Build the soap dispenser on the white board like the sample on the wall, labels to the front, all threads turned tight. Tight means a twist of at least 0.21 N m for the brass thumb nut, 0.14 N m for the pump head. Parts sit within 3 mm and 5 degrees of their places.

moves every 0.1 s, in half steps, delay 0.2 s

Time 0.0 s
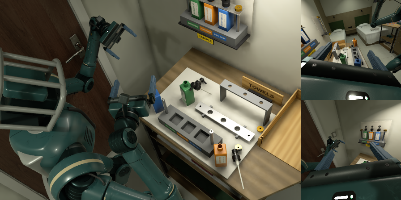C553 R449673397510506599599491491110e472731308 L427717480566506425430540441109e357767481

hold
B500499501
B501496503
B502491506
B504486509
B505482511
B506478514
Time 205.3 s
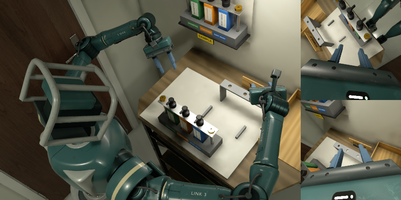C553 R553729420503556583600500496048e522698305 L470734457529584454405531496047e384713481

L499494564475452500500
L499492564475452500500
L497494563474452498500
L497494563474454498500
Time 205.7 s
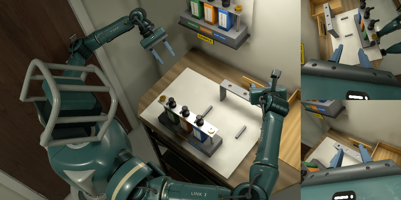C553 R553729420503556583600500496048e522699305 L469732471546574452413526457047e375715483

L497494563473454500500
L497494563473452500500
L495496561475454500500
L495496554478462499500
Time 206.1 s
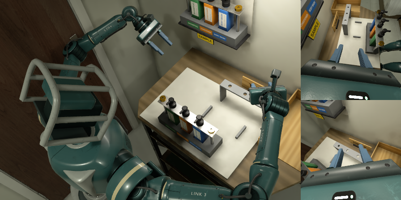C553 R553729420503556583600500496048e522699305 L468731485563564457435515426047e367717483

L495496544482468500500
L496498532488478499500
L498500518494486501500
L500500508
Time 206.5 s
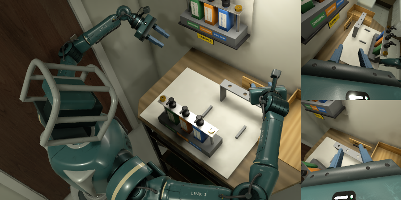C553 R553729420503556583600500496048e522699305 L467730496574558466458502409047e361718483

L500500502500498500500
hold
hold
hold
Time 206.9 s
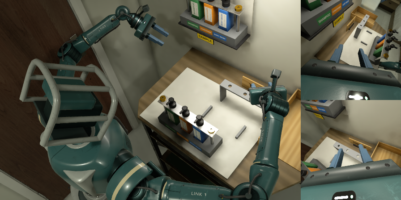C553 R553729420503556583600500496048e522699305 L467730498576557469462500408047e360718482

hold
hold
hold
hold
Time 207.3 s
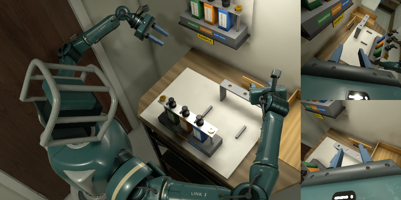C553 R553729420503556583600500496048e522699305 L467730497576557469461500408047e360718482

hold
hold
hold
hold
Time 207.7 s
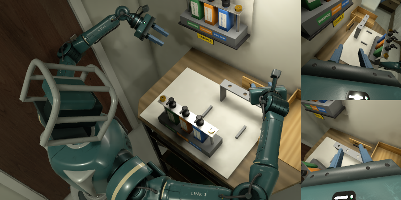C553 R553729420503556583600500496048e522699305 L467730497576557469461500408047e360718482

done
